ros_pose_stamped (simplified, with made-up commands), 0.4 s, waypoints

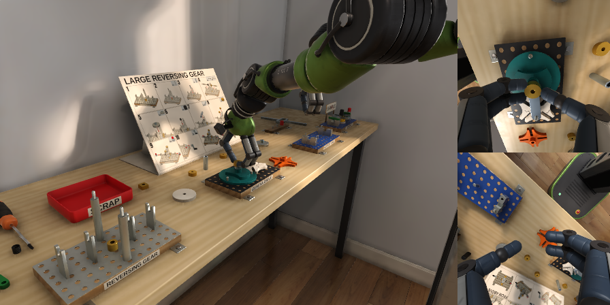R 373 -275 952, 0 0 -100, -69 72 0, 33, tips 0 -26 129, 12 24 130, -12 24 130. L 425 33 857, 0 0 -100, 98 -19 0, 19, tips 0 19 130, 12 -18 131, -12 -18 131. Base. Camera -19 660 1177, 57 -75 -35, -79 -61 2
right_pose: {position: {x: 0.3735, y: -0.2750, z: 0.9523}, orientation: {x: -0.373, y: 0.928, z: 0.002, w: 0.001}}
right_gripper: {position: 0.0333}
right_thumb: {thumb_x: 0.0000, thumb_y: -0.0260, thumb_z: 0.1292}
right_index: {index_x: 0.0115, index_y: 0.0244, index_z: 0.1304}
right_middle: {middle_x: -0.0115, middle_y: 0.0243, middle_z: 0.1304}
left_pose: {position: {x: 0.4249, y: 0.0328, z: 0.8567}, orientation: {x: -0.772, y: -0.635, z: 0.000, w: 0.001}}
left_gripper: {position: 0.0192}
left_thumb: {thumb_x: 0.0000, thumb_y: 0.0187, thumb_z: 0.1295}
left_index: {index_x: 0.0115, index_y: -0.0177, index_z: 0.1307}
left_middle: {middle_x: -0.0115, middle_y: -0.0176, middle_z: 0.1307}
base: {forward: 0.0000, left: 0.0000, turn_left: 0.000}

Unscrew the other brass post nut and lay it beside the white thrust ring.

right_pose: {position: {x: 0.3733, y: -0.2750, z: 0.9524}, orientation: {x: -0.373, y: 0.928, z: 0.001, w: 0.001}}
right_gripper: {position: 0.0334}
right_thumb: {thumb_x: 0.0000, thumb_y: -0.0265, thumb_z: 0.1292}
right_index: {index_x: 0.0115, index_y: 0.0245, index_z: 0.1304}
right_middle: {middle_x: -0.0115, middle_y: 0.0244, middle_z: 0.1303}
left_pose: {position: {x: 0.4247, y: 0.0327, z: 0.8567}, orientation: {x: -0.772, y: -0.635, z: 0.000, w: 0.001}}
left_gripper: {position: 0.0191}
left_thumb: {thumb_x: 0.0000, thumb_y: 0.0197, thumb_z: 0.1295}
left_index: {index_x: 0.0115, index_y: -0.0180, index_z: 0.1308}
left_middle: {middle_x: -0.0115, middle_y: -0.0158, middle_z: 0.1307}
base: {forward: -0.0001, left: -0.0001, turn_left: 0.000}
